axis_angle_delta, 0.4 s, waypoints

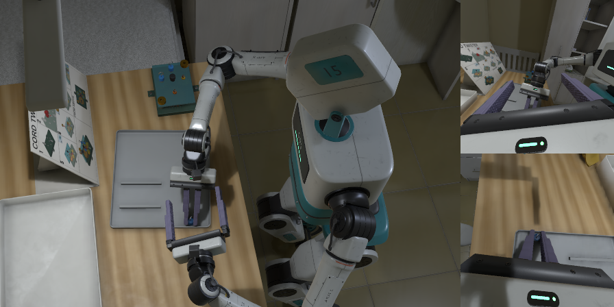R 443 65 28, 9 57 -82, 99 -15 0, 16. L 438 108 259, 2 -99 -10, -94 -6 33, 128. Base. Camera 491 847 1814, -9 -49 -87, -99 10 5

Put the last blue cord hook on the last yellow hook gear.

right position: 0.1 -2.0 4.0; rotation: 0.01 0.00 -1.00 6.4; gripper: 0.0
left rotation: 0.14 -0.09 0.99 0.1
base: 0.0 0.0 0.0
